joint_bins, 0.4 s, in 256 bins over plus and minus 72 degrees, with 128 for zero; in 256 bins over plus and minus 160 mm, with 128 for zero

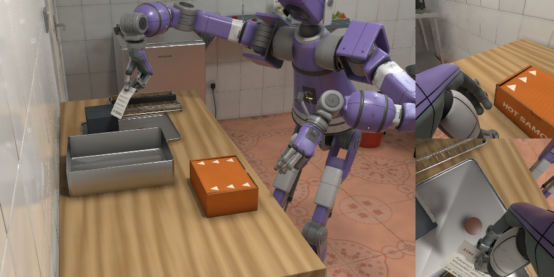R joints 145 60 -115 76 -73 93 26, 543 -417 200, 59 -8 -80, -78 19 -59, 0, tips 15 39 124, 24 52 125, 6 51 125, -10 41 61. L joints 71 64 -53 131 32 -68 107, 515 176 100, 31 -49 -81, -87 -50 -2, 30, tips 15 -24 124, 23 -69 125, 6 -70 125, -10 -40 66. Torso joints 430. Base. Camera 1574 793 752, -69 -58 -43, -64 77 0

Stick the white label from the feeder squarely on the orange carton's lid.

124 121 135 145 128 119 129 0 128 128 128 128 128 128 128 128 128 128 128 128 129 132 124 127 129 144 101 80 128 128 128 128 128 128 128 128 128 128 128 128 128 128 128 128
